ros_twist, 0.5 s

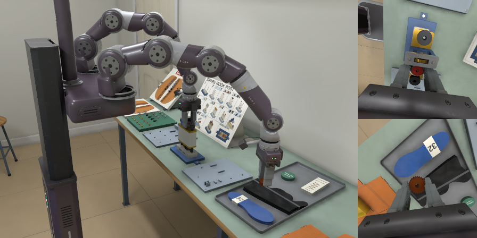R 467 -515 132, 0 1 -100, 34 94 1, 34. L 444 -24 167, 0 0 -100, 100 0 0, 33. Base. Camera -273 -1250 742, 44 82 -36, 88 -47 1

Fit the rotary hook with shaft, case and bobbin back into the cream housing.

right_twist: {linear: {x: -0.001, y: 0.000, z: 0.000}, angular: {x: 0.00, y: 0.00, z: 0.00}}
right_gripper: {position: 0.000}
left_twist: {linear: {x: 0.000, y: 0.000, z: -0.004}, angular: {x: 0.00, y: -0.01, z: 0.00}}
left_gripper: {position: 0.051}
cmd_vel: {linear: {x: 0.000, y: 0.000}, angular: {z: 0.000}}
